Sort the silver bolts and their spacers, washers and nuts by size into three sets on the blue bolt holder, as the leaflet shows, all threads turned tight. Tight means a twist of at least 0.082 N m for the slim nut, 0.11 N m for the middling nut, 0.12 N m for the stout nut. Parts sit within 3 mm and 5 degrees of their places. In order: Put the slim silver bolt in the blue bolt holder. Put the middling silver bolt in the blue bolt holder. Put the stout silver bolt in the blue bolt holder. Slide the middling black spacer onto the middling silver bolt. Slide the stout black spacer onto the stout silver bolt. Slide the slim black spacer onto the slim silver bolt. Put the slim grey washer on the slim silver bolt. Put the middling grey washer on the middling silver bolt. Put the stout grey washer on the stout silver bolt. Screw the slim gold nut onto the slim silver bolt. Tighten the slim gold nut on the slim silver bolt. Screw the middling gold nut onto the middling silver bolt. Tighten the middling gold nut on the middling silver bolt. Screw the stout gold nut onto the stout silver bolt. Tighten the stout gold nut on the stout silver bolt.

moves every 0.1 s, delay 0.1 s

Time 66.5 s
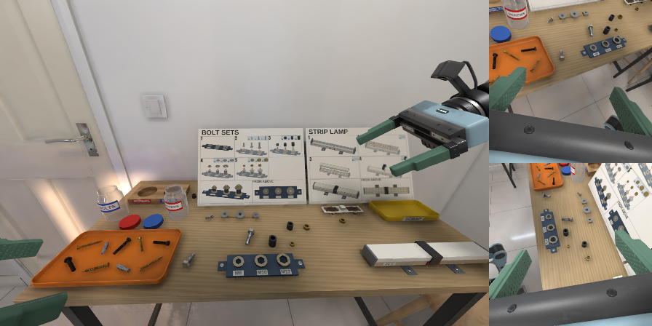C525 R567532329421560514506484599110e640547269 L442548280543564564584498446110e372568217 E479525

hold
E501510
E502535
E503564
E504582
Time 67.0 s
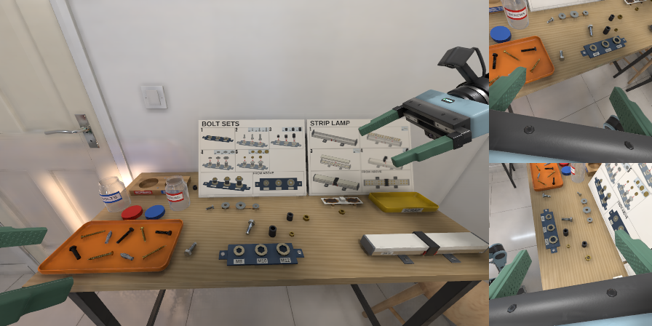C527 R567531329421560515506484599110e641546269 L443547280543564564584498446110e372566218 E479529

E504579
E503555
hold
hold
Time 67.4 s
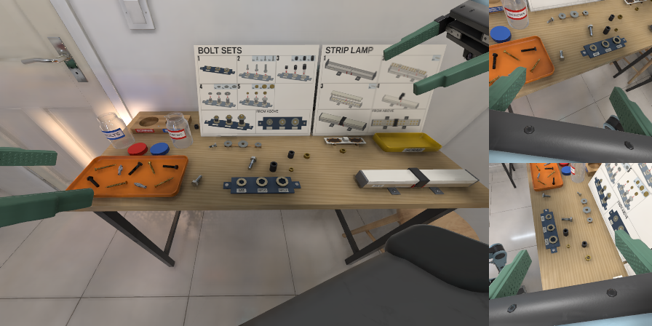C546 R569525331421560516508484598110e641540270 L443541285544564563583498444110e371561224 E480547

hold
hold
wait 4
R500501500501499499500
R499503501503499499500
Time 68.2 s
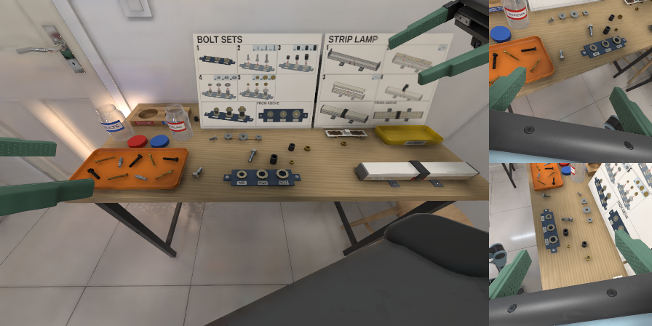C548 R569524331421560516508484598110e641540270 L443541286544564563583498444110e371560225 E480548

R498505502505498498500
R498506502506497497500
R498506501507496497500
R497508502509495496500e499508503 Le500500500
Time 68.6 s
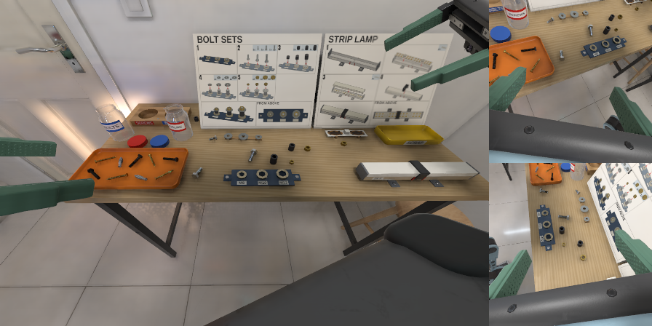C548 R568526332423561518504476597110e641540270 L443541286544564563583498444110e371560225 E480548

R496509503511494495500e497509506
R494509503513493494500e498507504
R492510503513492494500e498507504
R490510503514491493500e497508506
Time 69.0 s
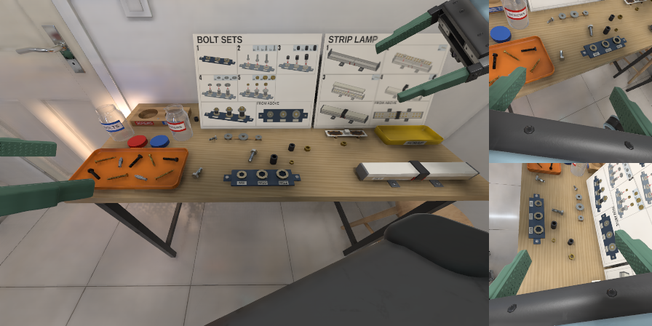C548 R566530333426564522492460591110e640544272 L443541286544564563583498444110e371560225 E480548

R489509504516491493500e496508507
R487509504517489492500e495508509
R486509503518488491500e494507510
R484507503519487490500e495506509
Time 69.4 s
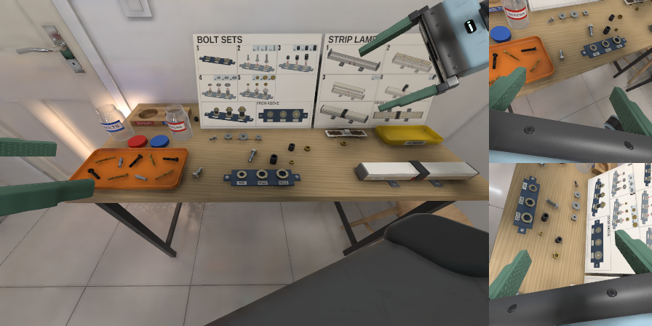C548 R560535335430566526473441576110e638547275 L443541286544564563583498444110e371560225 E480548

R481506503520486490500e493506512
R480505502521486490500e492505513
R479504501521485489500e492502513
R478504501521485488500e489499515
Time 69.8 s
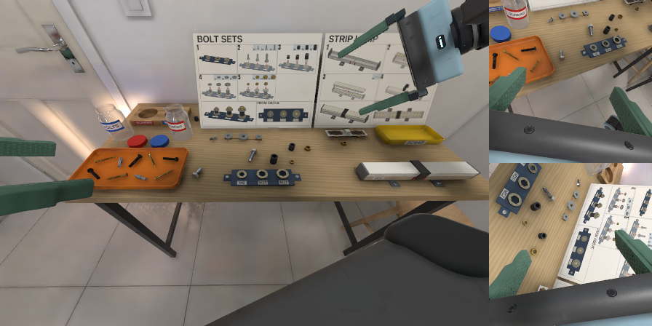C548 R552537336434568532449428547110e635549280 L443541286544564562583498444110e371560225 E480548

R476507503519486487500e487501518
R475512504517486485500e484501521
R475513504516487484500e480501524
R475511504515488484500e479499524
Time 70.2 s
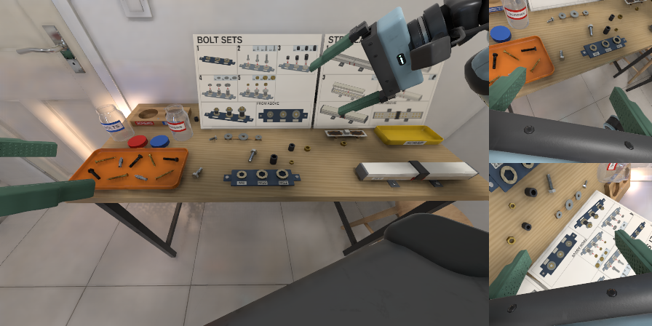C548 R541541337441571538427433512110e629550288 L443541286544564563583498444110e371560225 E480548

R475509504514489484500e477495524
R476506503514490484500e478492522
R478504502514490484500e478490520
R479502501514491484500e480489518
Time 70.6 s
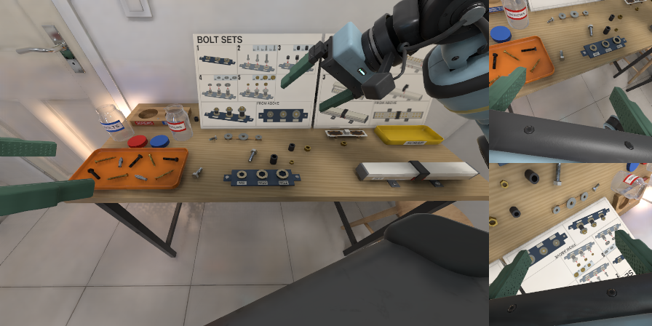C548 R530545338452576545413453486110e620548298 L443541286544564563583498444110e371560225 E480548

R481500501513492485500e481488516
R483498500513493487500e480488514
R485497500512493488500e484488511
R487497500510494489500e486487509
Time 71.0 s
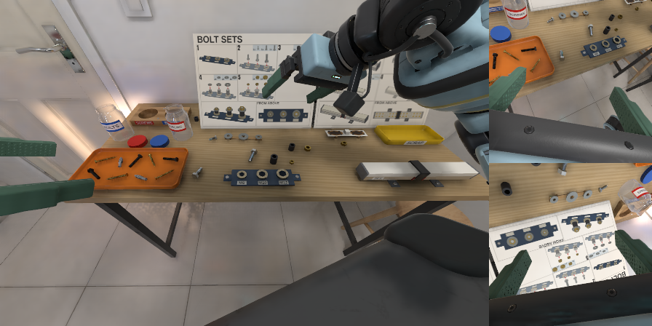C548 R522544339463575555408478468110e611543306 L443541286544564562583498444110e371560225 E480548

R490496500509496490500e487489508
R492497499508497492500e489491506
R493497500506497494500e492492504
R496498500504498496500e496494502
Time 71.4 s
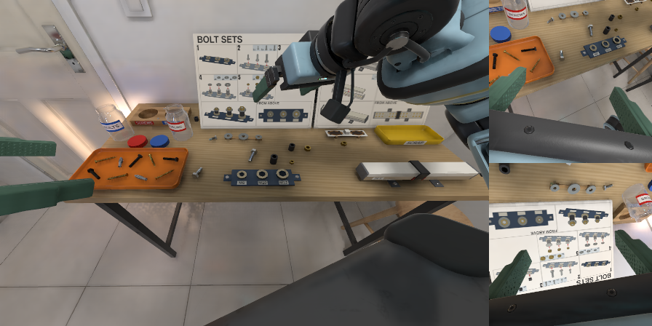C548 R518543339469572562409496460110e605538309 L443541286544564563583498444110e371560225 E480548

R498499500503499497500
R499499500
hold
hold
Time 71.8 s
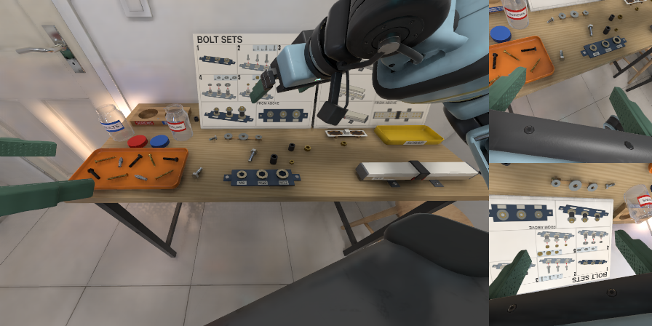C548 R517542339471571565409501458110e603536310 L443541286544564563583498444110e371560225 E480548

R491506504495504504460
R482513510490508508460
R474520515485514511460
R469524517480520514460
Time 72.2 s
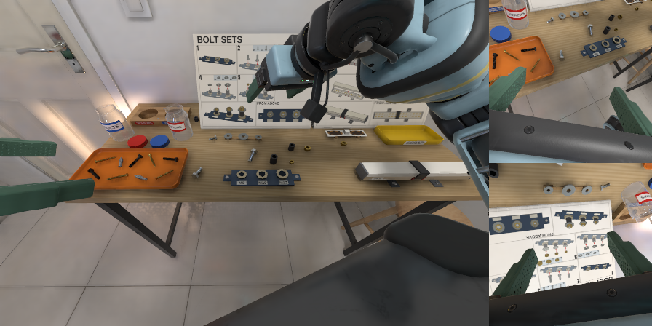C548 R512546342470575560406490467084e600537312 L443541286544564563583498444110e371560225 E480548

R468526517476524515460
R470526517476525514463
R472525516476527513500
R472525515475529512500
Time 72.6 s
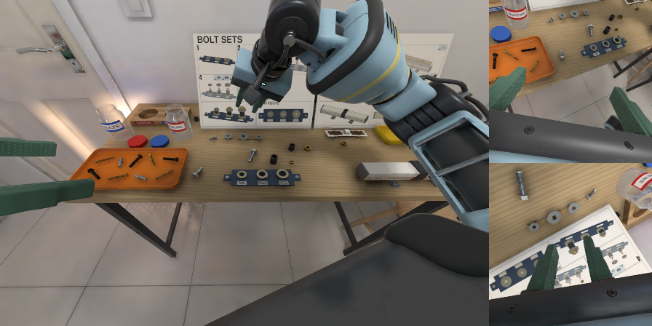C548 R499558349473587541407466511027e585543317 L443541286544564563583498444110e371560225 E480548

R472525515476529509500
R472526515476530507500
R473527515477531505500
R473528515478530503500
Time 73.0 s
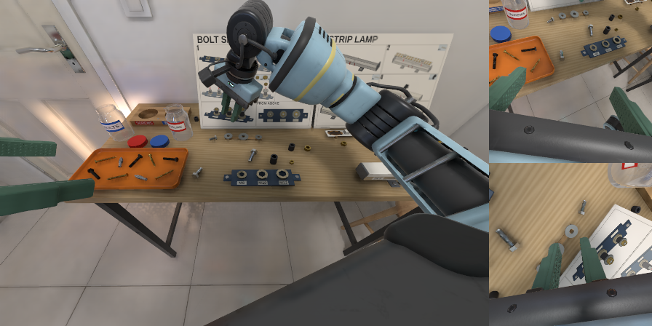C548 R486569355475595519428469563026e568547320 L443541286544564563583498444110e371560225 E480548

R474528515480528501500
R474528514482526500500
R478526512486521499500
R483523510490516498500
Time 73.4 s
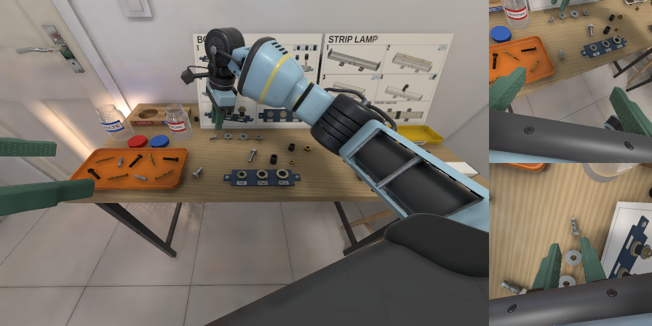C548 R475581361479598499461493592026e549548318 L443541286544564563583498444110e371560225 E480548

R490514506494509499500
R496505503498503500500
hold
hold
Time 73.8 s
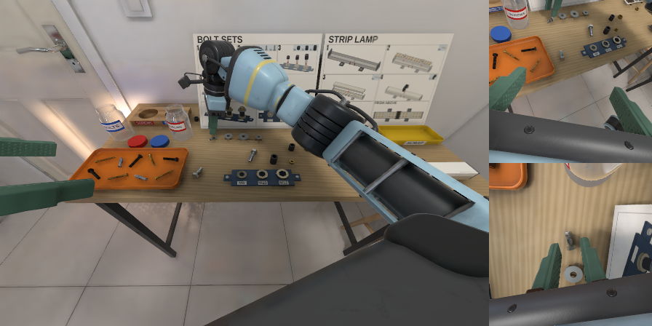C548 R471587363480598493472501596026e538547315 L443541286544564563583498444110e371560225 E480548

R499506498501497500500
R498514496502495499500
R498517497501496499500
R498516498500498500500
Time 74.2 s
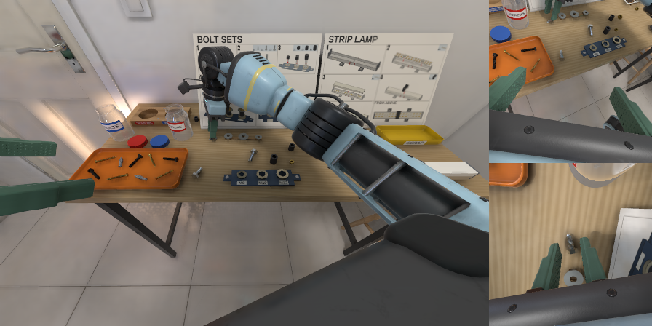C548 R471590362481598494468499595026e539549315 L443541286544564563583498444110e371560225 E480548

R499513499
R500509500
R500505500
hold
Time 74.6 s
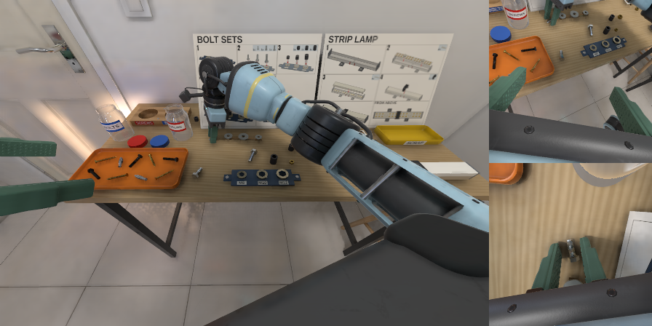C548 R470595362480598493467500594026e539552315 L443541286544564563583498444110e371560225 E480548

hold
R500501500500500500481
hold
hold
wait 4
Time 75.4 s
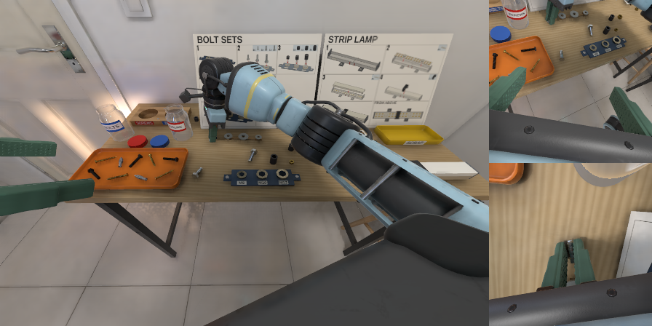C548 R470595362480598494467500594007e539552315 L443541286544564563583498444110e371560225 E480548

hold
R500499501
R500496501
R501492499500493500500
R505491495500480500500
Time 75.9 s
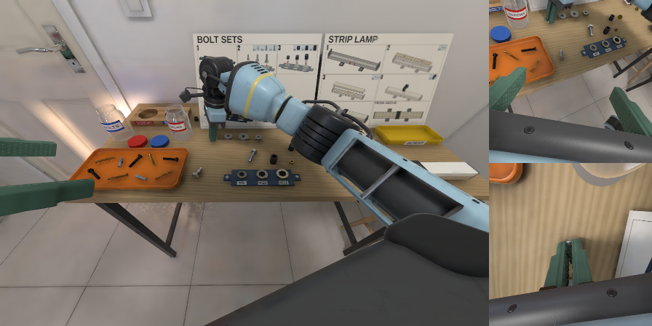C548 R470595362481598493467500594006e539552315 L443541286544564562583498444110e371560225 E480548

R508493492501468500500
R511497491501460500500
R512499490500456500500
R513500491500455499500
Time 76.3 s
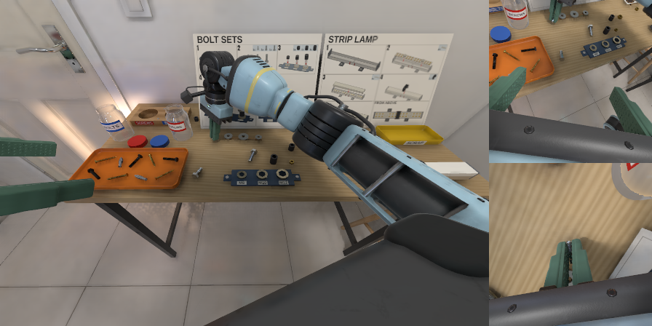C548 R474592359485598487430499571006e539549315 L443541286544564563583498444110e371560225 E480548

R511502491500457500500
R510506492500463500500
R508509495500475500500
R503508498500489500500
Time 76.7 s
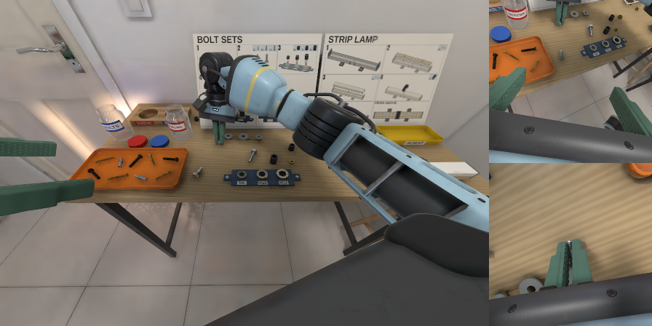C548 R479593355495598480401498517006e539549316 L443541286544564563583498444110e371560225 E480548

R500506499500497499500
hold
hold
hold
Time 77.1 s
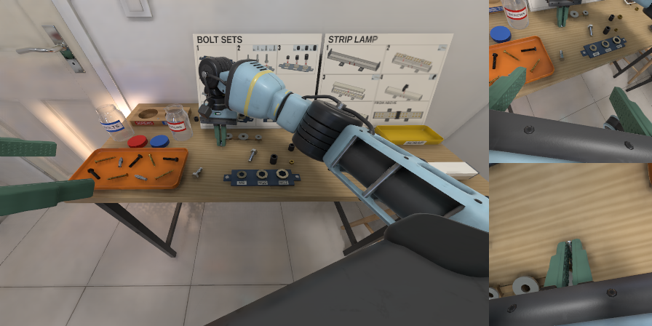C548 R479595355498598480400499506006e539549315 L443541286544564563583498444110e371560225 E480548

R500502500500500500519
hold
hold
R502502500500501500500
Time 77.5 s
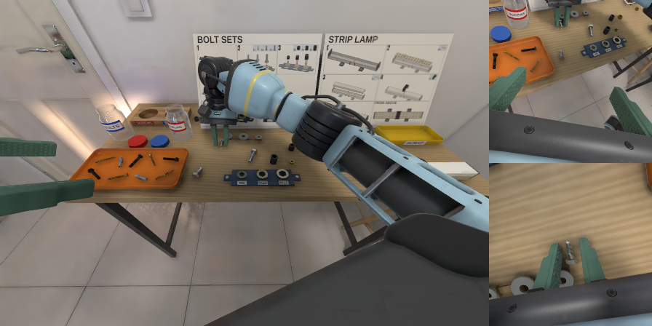C548 R479595355498598480400499506025e538549315 L443541286544564563583498444110e371560225 E480548

R502501500505501500500
R501499501515501498500
R501497501522500498500
R500496500525500498500e524506505
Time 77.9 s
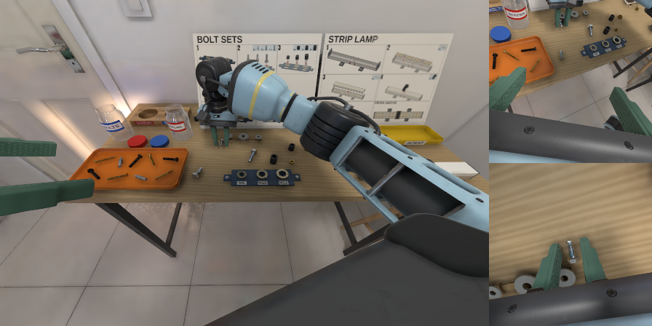C548 R479595355499600495400500506025e543551316 L443541286544564562583498444110e371560225 E480548

R500497500526500498500e520507503
R499498500526500499500
R500498500526500499500
R500498500526500499500
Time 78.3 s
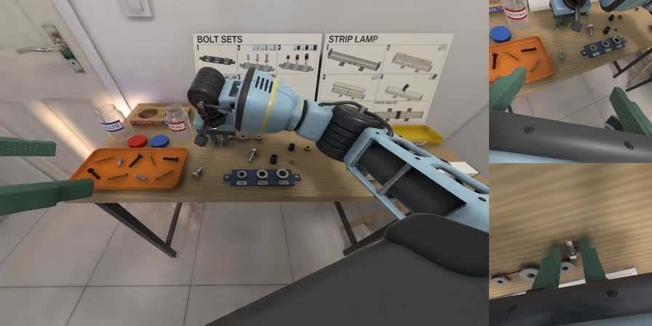C548 R480594355501594534400499506025e553553318 L443541286544564563583498444110e371560225 E480548

R500499500524500498500
R499502500519500498500
R499503501512500499500
R500502500505500500500
